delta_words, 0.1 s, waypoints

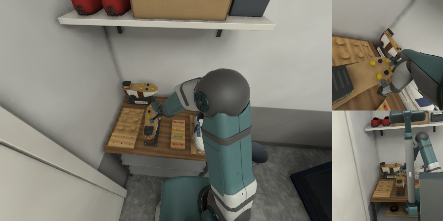R -65 640 505, -7 99 14, -43 -15 89, 32, tips 16 14 109, 15 80 109, 6 44 75. Base. Head 5 50. Camera 813, 0 77 64, 100 0 0

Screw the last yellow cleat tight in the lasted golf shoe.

R right 3 up 22 near 6 tipaway 9 tipleft 5 open 1t500500500i500500500m500500500 B500500500 E505500
